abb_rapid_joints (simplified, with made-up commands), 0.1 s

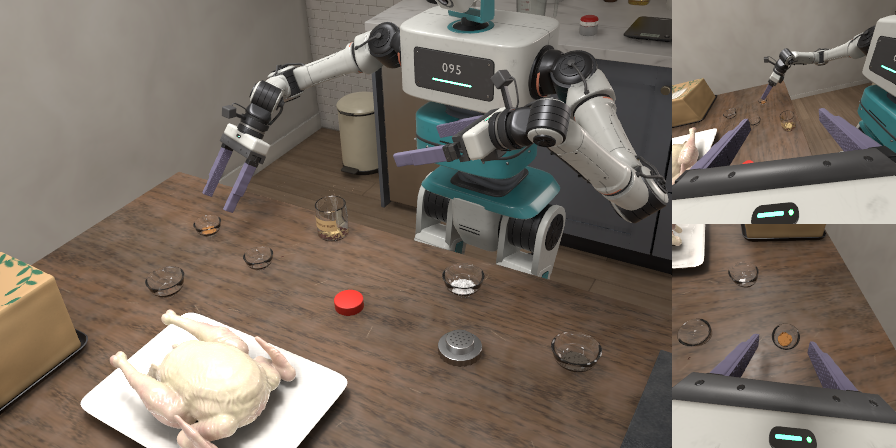R joints 42 61 -35 115 -137 83 51, 560 -372 80, 62 -15 -77, -23 -97 0, 91. L joints 54 45 -18 101 -61 86 -39, 441 123 291, 0 -92 -38, -100 1 -2, 128. Torso joints 389. Base. Camera 1397 788 892, -61 -58 -55, -64 76 -10
T_ROB_R: MoveAbsJ [42.2,61.1,-35.3,114.9,-136.9,83.0,50.9], v10, fine, tool0;
T_ROB_R: g_MoveTo 91.5;
T_ROB_L: MoveAbsJ [54.3,44.9,-18.5,101.2,-60.5,86.4,-38.8], v10, fine, tool0;
T_ROB_L: g_MoveTo 128.0;
Set_torso [389.0];
Set_base [0.0,0.0,0.0];

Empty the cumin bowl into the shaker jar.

T_ROB_R: MoveAbsJ [42.4,61.0,-35.4,114.7,-137.2,84.1,51.7], v50, fine, tool0;
Set_base [-0.3,0.0,0.0];
